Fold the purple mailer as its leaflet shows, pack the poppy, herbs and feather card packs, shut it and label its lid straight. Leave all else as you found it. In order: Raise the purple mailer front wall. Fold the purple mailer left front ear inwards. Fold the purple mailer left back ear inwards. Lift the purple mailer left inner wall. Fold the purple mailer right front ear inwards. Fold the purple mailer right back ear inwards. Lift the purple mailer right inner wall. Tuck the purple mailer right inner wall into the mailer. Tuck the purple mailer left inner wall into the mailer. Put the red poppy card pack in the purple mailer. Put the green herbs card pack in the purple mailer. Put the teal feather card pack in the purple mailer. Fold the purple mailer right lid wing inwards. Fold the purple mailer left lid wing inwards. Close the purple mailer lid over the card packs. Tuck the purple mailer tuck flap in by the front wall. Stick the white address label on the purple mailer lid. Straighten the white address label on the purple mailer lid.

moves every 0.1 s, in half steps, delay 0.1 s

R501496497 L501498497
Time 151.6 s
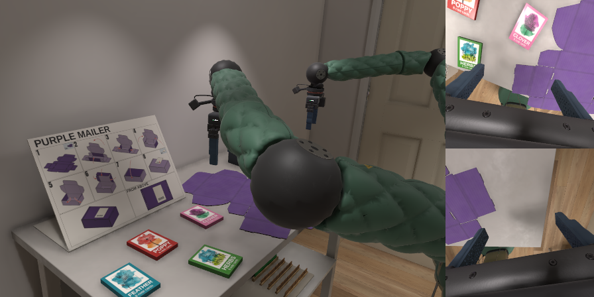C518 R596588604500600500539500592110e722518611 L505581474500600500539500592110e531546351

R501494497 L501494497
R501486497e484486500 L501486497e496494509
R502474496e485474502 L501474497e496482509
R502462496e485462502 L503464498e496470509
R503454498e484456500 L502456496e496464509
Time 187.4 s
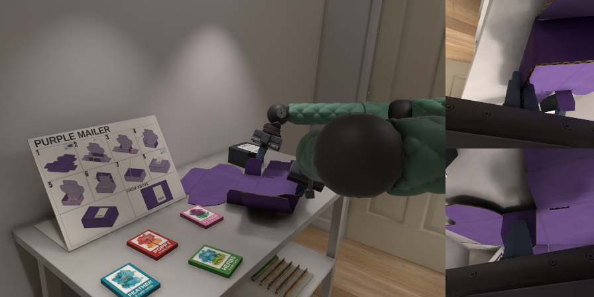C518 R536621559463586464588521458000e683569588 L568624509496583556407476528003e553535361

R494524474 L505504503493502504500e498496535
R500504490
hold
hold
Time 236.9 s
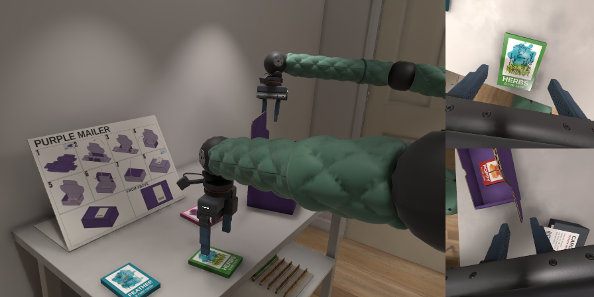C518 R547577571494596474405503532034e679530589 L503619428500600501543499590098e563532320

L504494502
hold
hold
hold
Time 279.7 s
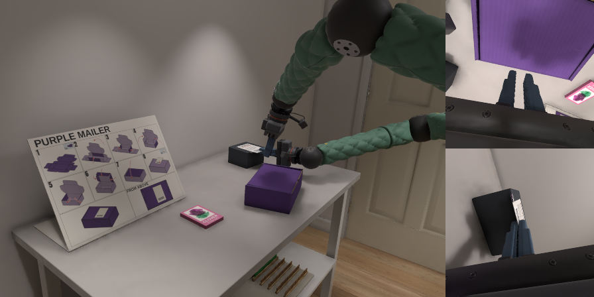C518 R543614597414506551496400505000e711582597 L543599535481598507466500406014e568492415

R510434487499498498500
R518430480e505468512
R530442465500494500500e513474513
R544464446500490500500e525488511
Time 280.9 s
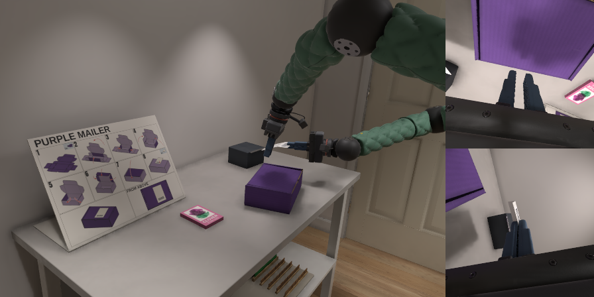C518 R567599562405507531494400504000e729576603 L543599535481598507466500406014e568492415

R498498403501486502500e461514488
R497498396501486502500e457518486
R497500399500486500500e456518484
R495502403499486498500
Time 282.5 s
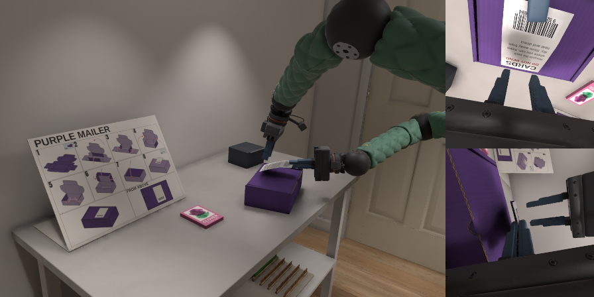C518 R561606528402512514489401504000e713582598 L542604535481598507465500406036e567496417

R503526497 L494530499
R506524495 L496530498
R505514496 L497528497
L500522497e490546510
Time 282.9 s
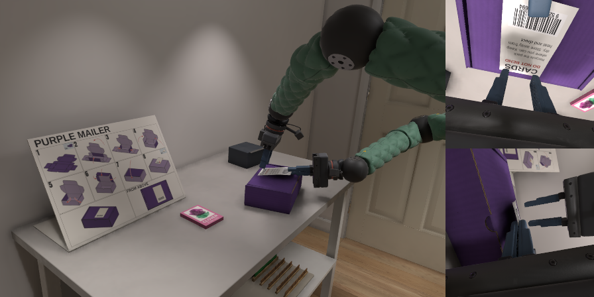C518 R562612528402512513489401504000e714585597 L541611536481598507465500406036e566500418

L500520497e488552507
L500518497e488554507
L500510497
hold
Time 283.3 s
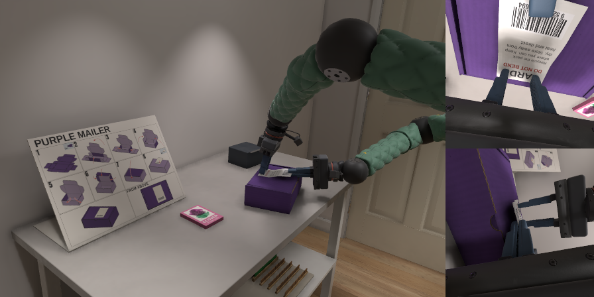C518 R562612528402512513489401504000e714585597 L541615536481598507465500406036e564506417

hold
hold
R500494497502500499510
R507490496502500499509
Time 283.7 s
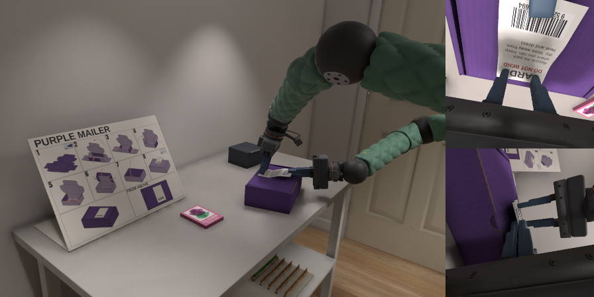C518 R562612528402512514488401504000e714584597 L541615536481598507465500406036e564506417

R533486493500500500500
R560488487
R551500477e521506503
R525510467500500500538
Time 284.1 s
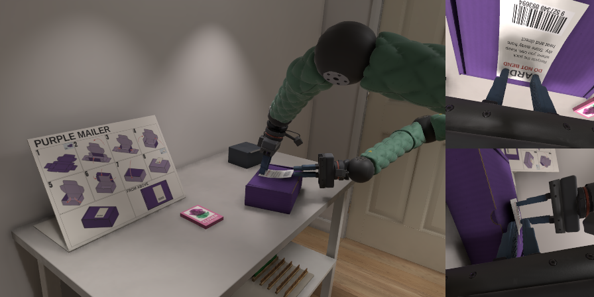C518 R570610527402512514488401504010e719584599 L541615536481598507465500406036e564506417

R504508473 L503504495
L509504492
R500498497 L527506486
L544506482
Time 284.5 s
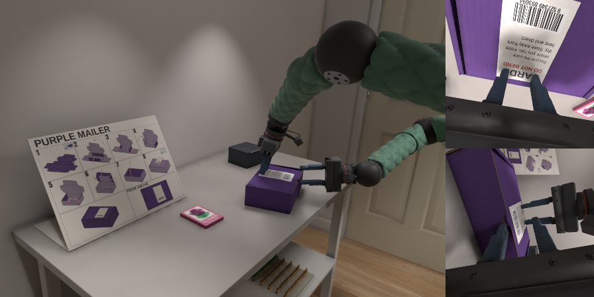C518 R571612523402512513488401504048e718586598 L542615535480598507465500406036e564505416

L556506477
L556506477
L555506478
L553506480
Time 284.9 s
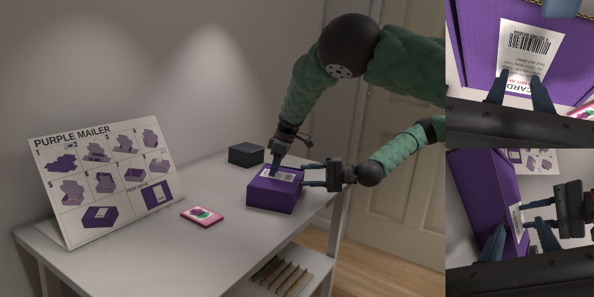C518 R572612523402513514488401504048e718586598 L552615532480598507465500406036e564502414

L555506478
L552506478
L534504485e503502510
L516504492e503506513
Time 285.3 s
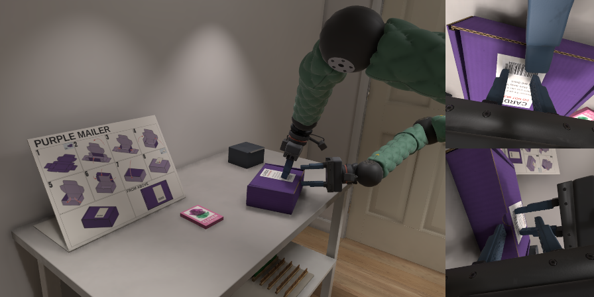C518 R572612523402513513488401504049e718586598 L561615528480598507465500406036e565498414

Le499516511
hold
R504494499 L501496494
R538486505 L494462492
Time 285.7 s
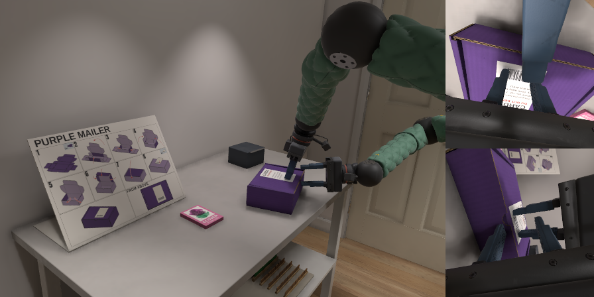C518 R572612523402513513488401504049e719585598 L562615528480598507465500406036e565498414

R575472513 L484422487500500500524
R588458534e584462530 L483400470
R579446559e591444532 L482402453
R567444572 L477410441
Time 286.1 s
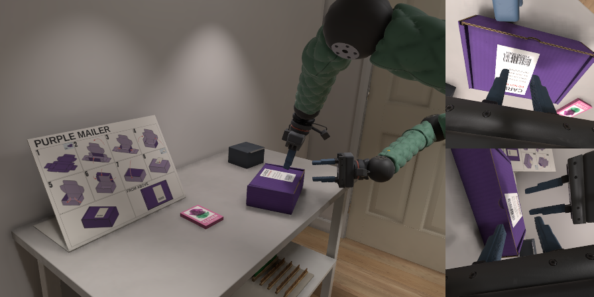C518 R586605529402512514488401504048e737578604 L559600524480598507465500406053e565489403

R557448572 L477424441
R534466547 L482452463
L494482487
R498500501
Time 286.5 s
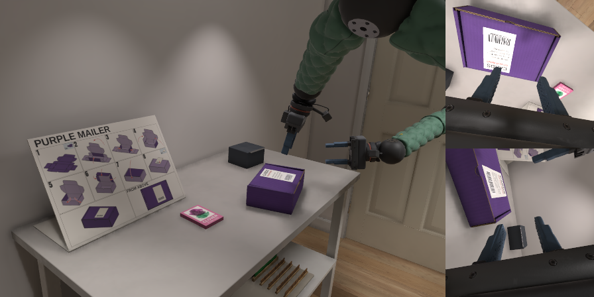C518 R596597541402512513488401504048e751570607 L555587514480598507465500406060e565484393

hold
hold
hold
R503494495 L503494495
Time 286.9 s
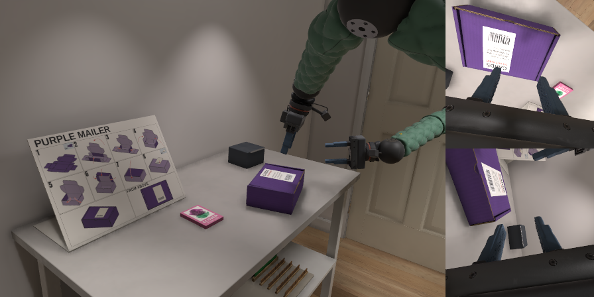C518 R596597542402512513488401504048e751570607 L555587515481598507465500406060e565484393

R505496496 L503494495
hold
R502498496
hold
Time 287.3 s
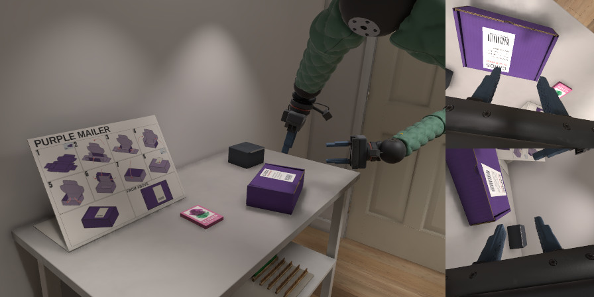C518 R596597541402512513488401504048e751570607 L556587514480598507465500406060e565484392

hold
hold
hold
hold
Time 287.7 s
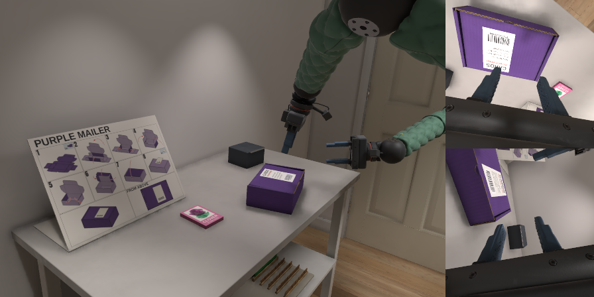C518 R596597541402512513488401504048e751570607 L556587514480598507465500406060e565484392

hold
hold
hold
hold
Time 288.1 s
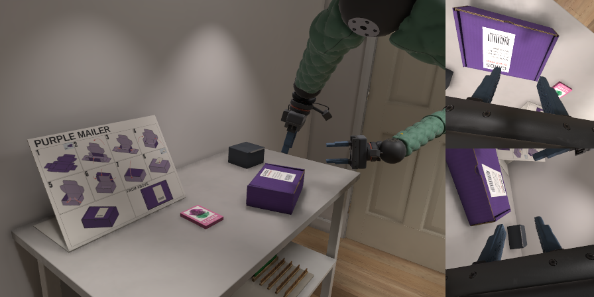C518 R596597541402512513488401504048e751570607 L556587514480598507465500406060e565484392

done
